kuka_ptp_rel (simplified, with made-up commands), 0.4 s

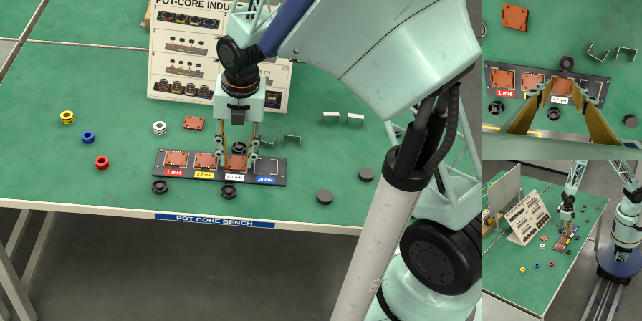R joints -24 34 130 0 17 44, 555 235 38, -1 0 -100, -34 -94 0, 55. Torso joints 53. Base. Camera -373 542 1065, 65 -22 -73, -28 -96 5

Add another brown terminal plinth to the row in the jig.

PTP_REL {A1 -0.09, A2 -0.03, A3 0.03, A4 -0.55, A5 -0.02, A6 0.63}
GRIP(69.9)
